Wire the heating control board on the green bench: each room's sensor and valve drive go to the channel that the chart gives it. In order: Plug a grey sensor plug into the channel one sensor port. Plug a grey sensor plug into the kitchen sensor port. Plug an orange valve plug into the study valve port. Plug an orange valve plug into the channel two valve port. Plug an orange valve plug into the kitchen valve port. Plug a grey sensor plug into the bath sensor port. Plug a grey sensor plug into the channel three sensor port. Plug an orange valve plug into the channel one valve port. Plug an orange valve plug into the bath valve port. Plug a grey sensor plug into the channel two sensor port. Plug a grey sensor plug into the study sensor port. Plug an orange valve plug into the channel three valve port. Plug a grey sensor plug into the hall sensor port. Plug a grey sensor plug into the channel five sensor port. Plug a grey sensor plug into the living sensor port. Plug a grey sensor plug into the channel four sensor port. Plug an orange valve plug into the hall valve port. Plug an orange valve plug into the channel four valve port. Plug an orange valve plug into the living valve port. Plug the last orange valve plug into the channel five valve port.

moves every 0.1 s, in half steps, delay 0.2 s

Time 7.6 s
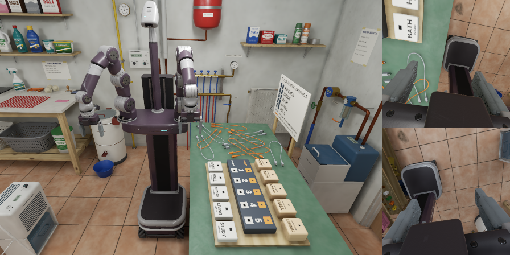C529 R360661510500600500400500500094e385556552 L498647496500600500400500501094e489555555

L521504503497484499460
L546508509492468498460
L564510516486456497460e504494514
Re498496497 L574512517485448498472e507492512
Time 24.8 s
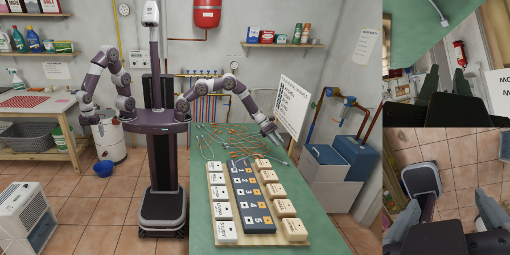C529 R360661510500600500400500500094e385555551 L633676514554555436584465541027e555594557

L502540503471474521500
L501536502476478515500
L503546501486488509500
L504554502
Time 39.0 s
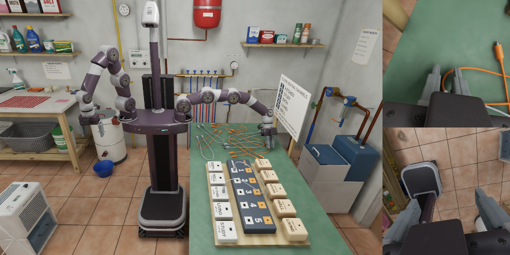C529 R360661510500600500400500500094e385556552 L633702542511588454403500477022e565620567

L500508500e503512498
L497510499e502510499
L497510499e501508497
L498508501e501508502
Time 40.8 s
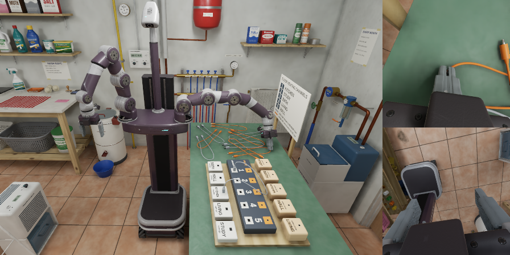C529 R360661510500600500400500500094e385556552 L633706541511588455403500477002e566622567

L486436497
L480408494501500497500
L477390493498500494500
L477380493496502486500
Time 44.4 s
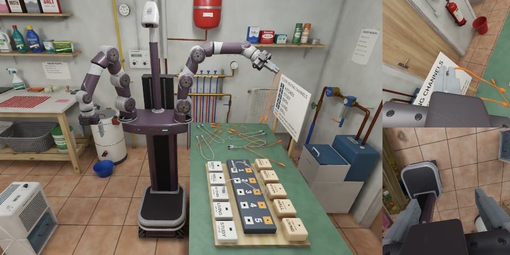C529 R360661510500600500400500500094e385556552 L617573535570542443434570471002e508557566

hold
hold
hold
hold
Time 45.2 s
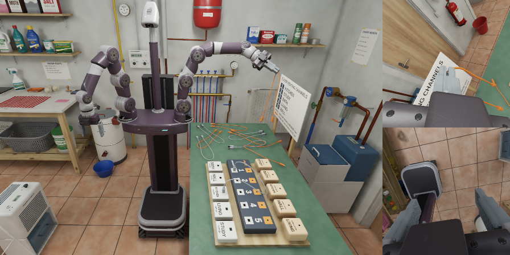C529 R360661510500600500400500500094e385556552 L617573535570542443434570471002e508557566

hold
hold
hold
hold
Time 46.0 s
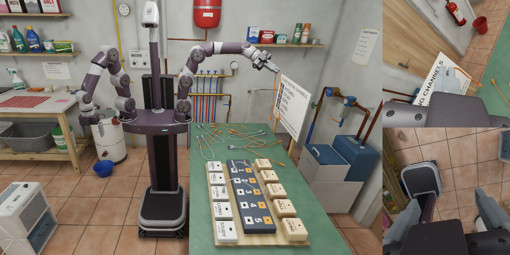C529 R360661510500600500400500500094e385556552 L617573535570542443434570471002e508557566

hold
hold
hold
hold
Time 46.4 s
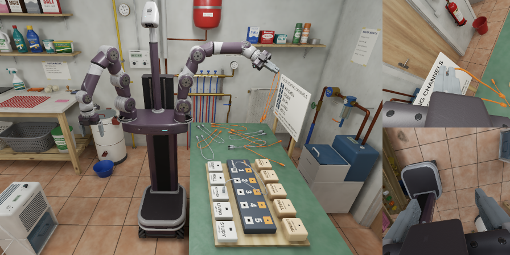C529 R360661510500600500400500500094e385556552 L617573535570542443434570471002e508557566

hold
hold
hold
hold
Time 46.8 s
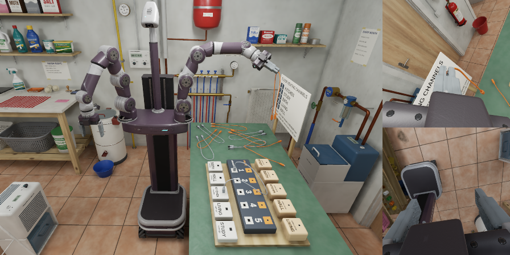C529 R360661510500600500400500500094e385556552 L617573535570542443434570471002e508557566

hold
hold
hold
hold
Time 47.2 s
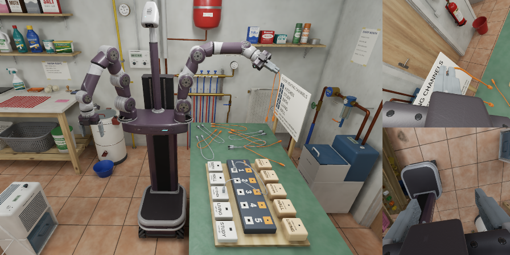C529 R360661510500600500400500500094e385556552 L617573535570542443434570471002e508557566

hold
hold
hold
hold
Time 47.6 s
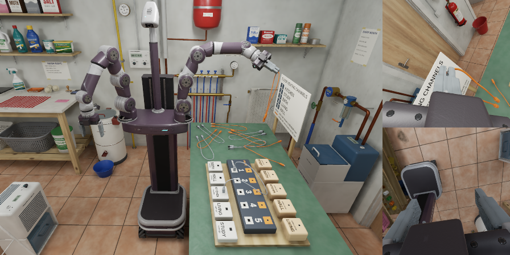C529 R360661510500600500400500500094e385556552 L617573535570542443434570471002e508557566

hold
hold
hold
hold
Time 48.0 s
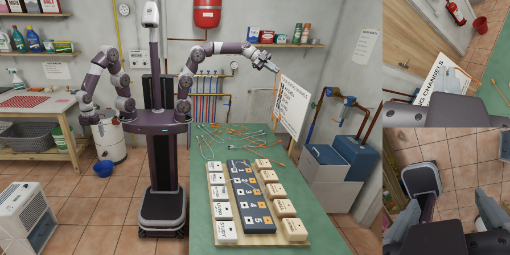C529 R360661510500600500400500500094e385556552 L617573535570542443434570471002e508557566

hold
hold
hold
hold
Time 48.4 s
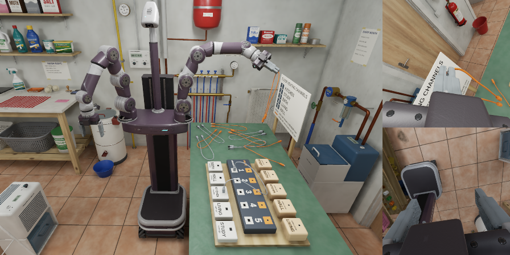C529 R360661510500600500400500500094e385556552 L617573535570542443434570471002e508557566

hold
hold
hold
hold
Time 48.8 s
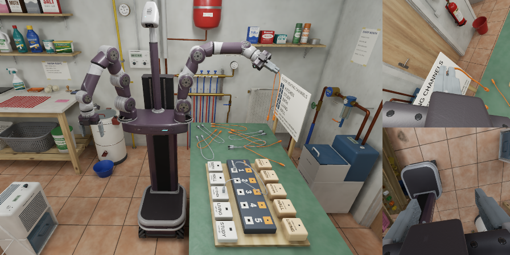C529 R360661510500600500400500500094e385556552 L617573535570542443434570471002e508557566

hold
hold
hold
hold
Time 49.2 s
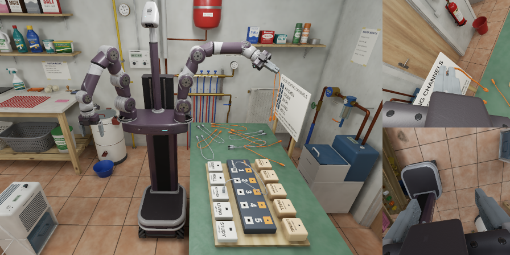C529 R360661510500600500400500500094e385556552 L617573535570542443434570471002e508557566

hold
hold
hold
hold
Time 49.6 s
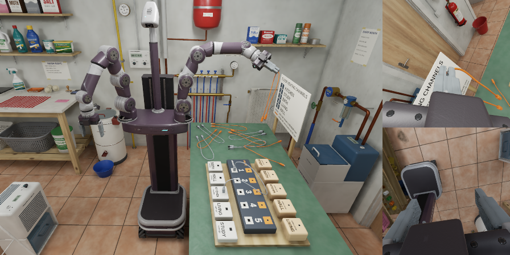C529 R360661510500600500400500500094e385556552 L617573535570542443434570471002e508557566

hold
hold
hold
hold
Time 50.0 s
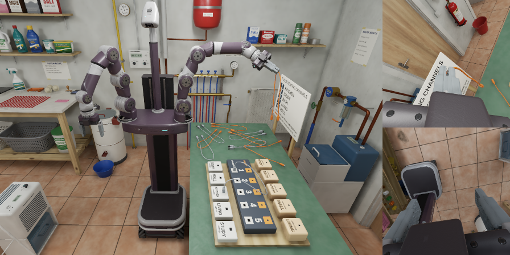C529 R360661510500600500400500500094e385556552 L617573535570542443434570471002e508557566

hold
hold
hold
hold
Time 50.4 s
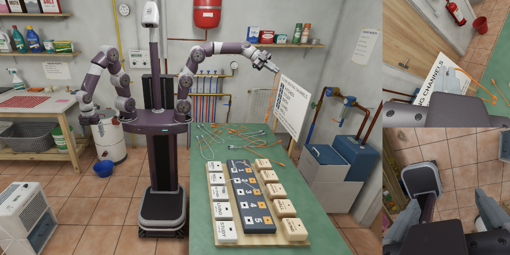C529 R360661510500600500400500500094e385556552 L617573535570542443434570471002e508557566

hold
hold
hold
hold
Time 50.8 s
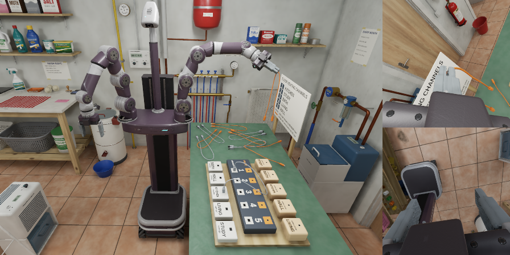C529 R360661510500600500400500500094e385556552 L617573535570542443434570471002e508557566

hold
hold
hold
hold
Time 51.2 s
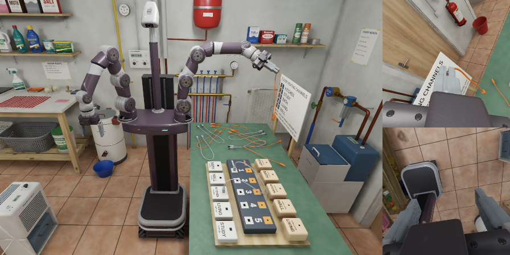C529 R360661510500600500400500500094e385556552 L617573535570542443434570471002e508557566

hold
hold
hold
hold
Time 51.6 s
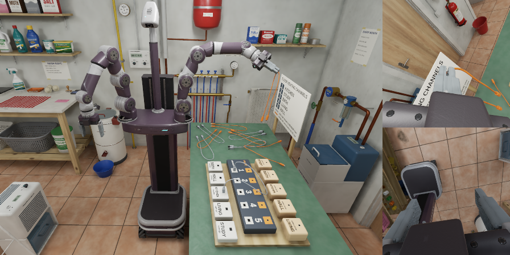C529 R360661510500600500400500500094e385556552 L617573535570542443434570471002e508557566

hold
hold
hold
hold
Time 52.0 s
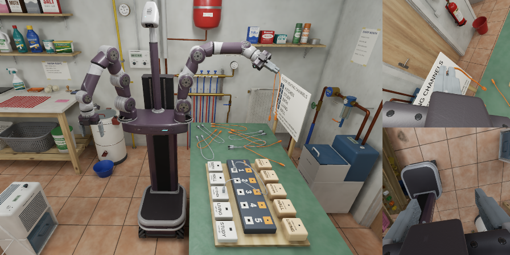C529 R360661510500600500400500500094e385556552 L617573535570542443434570471002e508557566

hold
hold
hold
hold
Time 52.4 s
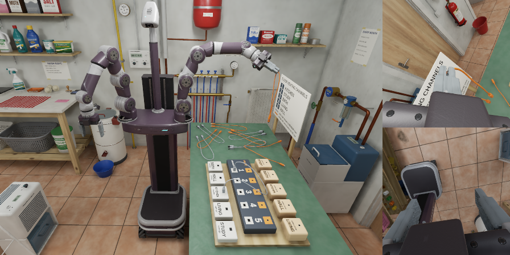C529 R360661510500600500400500500094e385556552 L617573535570542443434570471002e508557566

hold
hold
hold
hold
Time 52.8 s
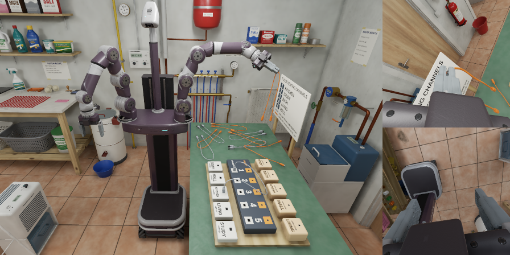C529 R360661510500600500400500500094e385556552 L617573535570542443434570471002e508557566

hold
hold
hold
hold
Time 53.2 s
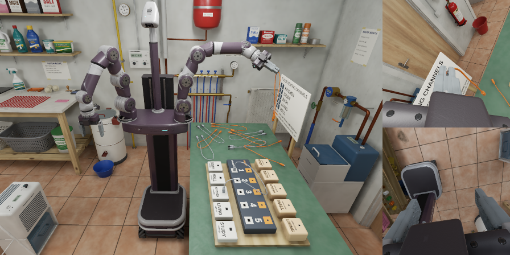C529 R360661510500600500400500500094e385556552 L617573535570542443434570471002e508557566

hold
hold
hold
hold
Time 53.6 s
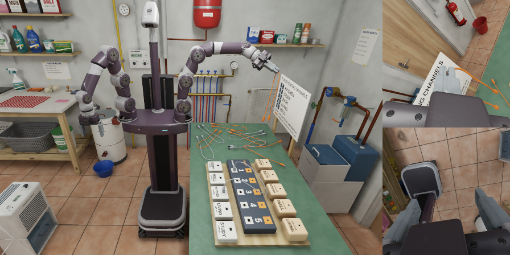C529 R360661510500600500400500500094e385556552 L617573535570542443434570471002e508557566

hold
hold
hold
hold
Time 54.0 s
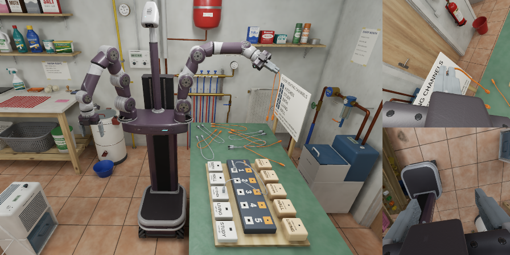C529 R360661510500600500400500500094e385556552 L617573535570542443434570471002e508557566

hold
hold
hold
hold
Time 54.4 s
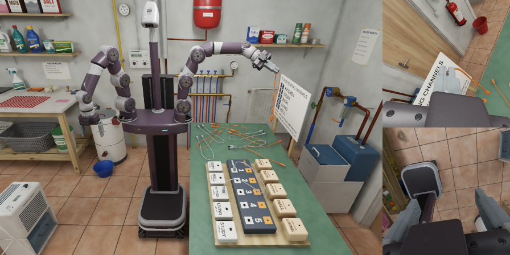C529 R360661510500600500400500500094e385556552 L617573535570542443434570471002e508557566

hold
hold
hold
hold
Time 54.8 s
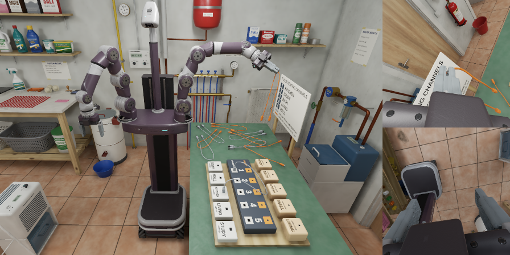C529 R360661510500600500400500500094e385556552 L617573535570542443434570471002e508557566

hold
hold
hold
hold
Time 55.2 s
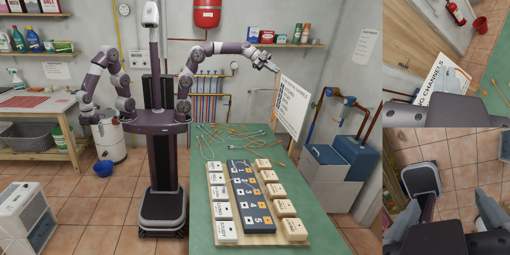C529 R360661510500600500400500500094e385556552 L617573535570542443434570471002e508557566

hold
hold
hold
hold
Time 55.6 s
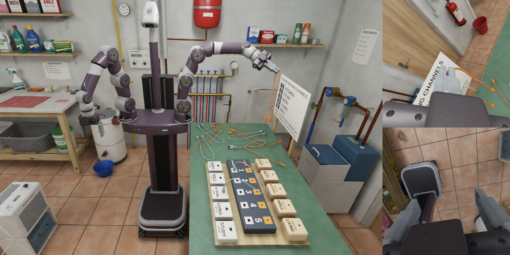C529 R360661510500600500400500500094e385556552 L617573535570542443434570471002e508557566

hold
hold
hold
hold
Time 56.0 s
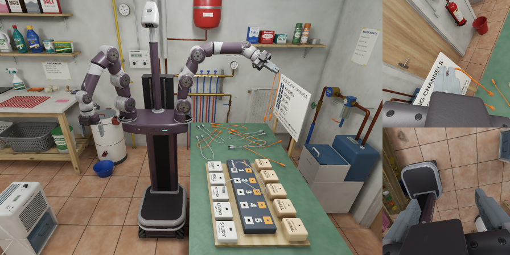C529 R360661510500600500400500500094e385556552 L617573535570542443434570471002e508557566

hold
hold
hold
hold
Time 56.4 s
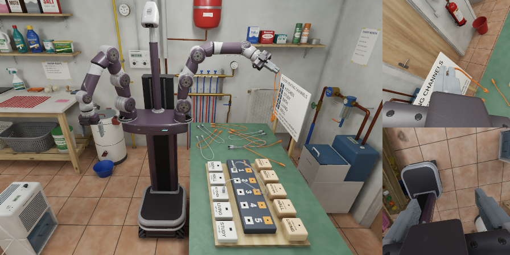C529 R360661510500600500400500500094e385556552 L617573535570542443434570471002e508557566

hold
hold
hold
hold
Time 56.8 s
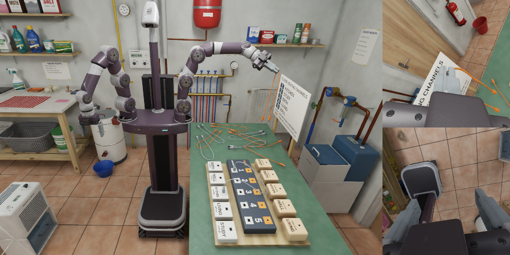C529 R360661510500600500400500500094e385556552 L617573535570542443434570471002e508557566

hold
hold
hold
hold
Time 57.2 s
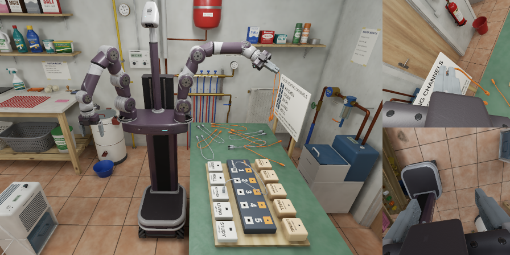C529 R360661510500600500400500500094e385556552 L617573535570542443434570471002e508557566

hold
hold
hold
hold
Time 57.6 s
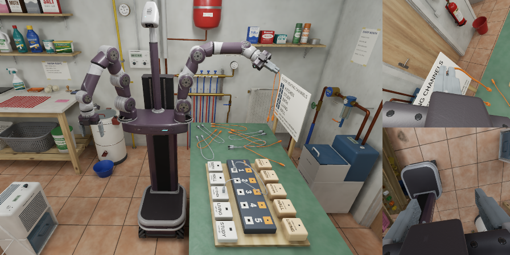C529 R360661510500600500400500500094e385556552 L617573535570542443434570471002e508557566

hold
hold
hold
hold
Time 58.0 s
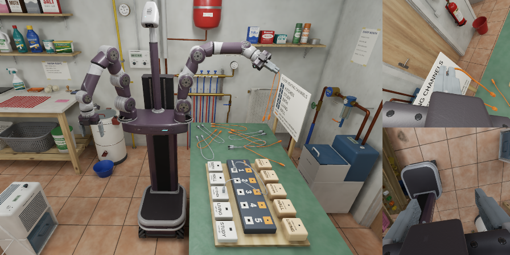C529 R360661510500600500400500500094e385556552 L617573535570542443434570471002e508557566

hold
hold
hold
hold
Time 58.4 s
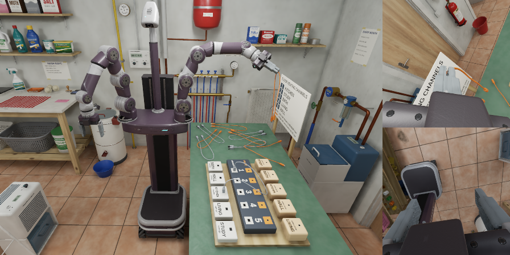C529 R360661510500600500400500500094e385556552 L617573535570542443434570471002e508557566

hold
hold
hold
hold
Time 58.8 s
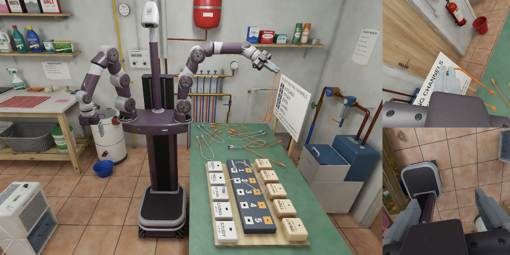C529 R360661510500600500400500500094e385556552 L617573535570542443434570471002e508557566

hold
hold
hold
hold
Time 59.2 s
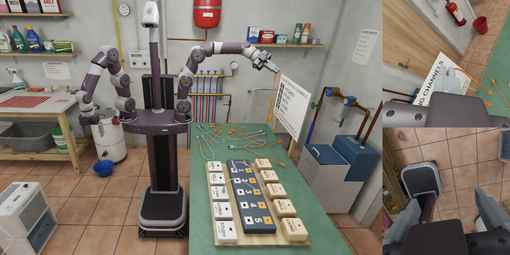C529 R360661510500600500400500500094e385556552 L617573535570542443434570471002e508557566

hold
hold
hold
hold
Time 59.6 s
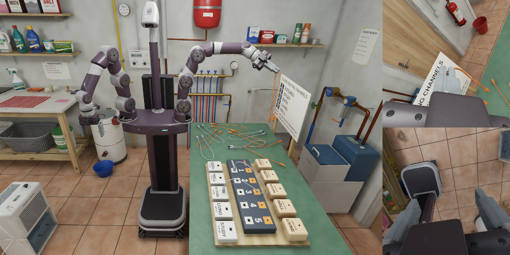C529 R360661510500600500400500500094e385556552 L617573535570542443434570471002e508557566

hold
hold
hold
hold
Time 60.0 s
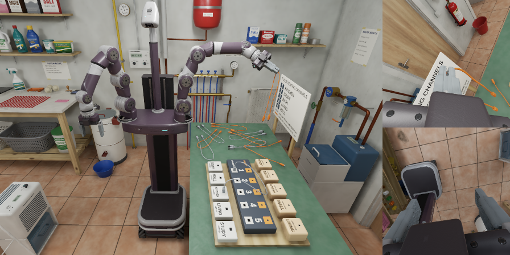C529 R360661510500600500400500500094e385556552 L617573535570542443434570471002e508557566

hold
hold
hold
hold
